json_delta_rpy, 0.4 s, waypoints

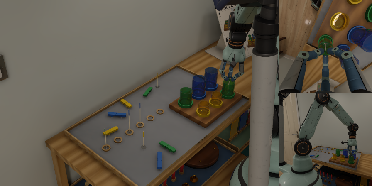R 297 -284 128, 0 0 -100, 100 0 0, 11, tips 0 -13 146, 13 7 146, -12 7 147. Base. Camera -315 882 948, 57 -58 -58, -72 -70 -1

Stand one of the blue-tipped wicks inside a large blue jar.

{"arm": {"position": {"x": 0.0, "y": 0.0, "z": 0.5}, "grip": 0.20, "thumb": {"thumb_x": 0.0, "thumb_y": -8.5, "thumb_z": -0.1}, "index": {"index_x": 7.4, "index_y": 4.2, "index_z": 0.0}, "middle": {"middle_x": -7.3, "middle_y": 4.6, "middle_z": 0.0}}, "base": {"forward": -0.2, "left": 0.2, "turn_left": 0.0}}
